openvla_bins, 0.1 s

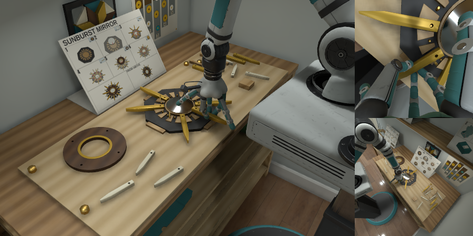R 115 -19 1128, 0 80 61, 61 -48 63, 19, tips 0 -16 148, 112 -36 130, 10 15 148, -10 15 148, -114 -37 128. Base. Camera 743, 1 -78 -62

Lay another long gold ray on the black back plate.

128 129 129 128 128 128 6 128 128 128 128 128 128 128 128 128 128 128 128 128 128 128 128 128 128
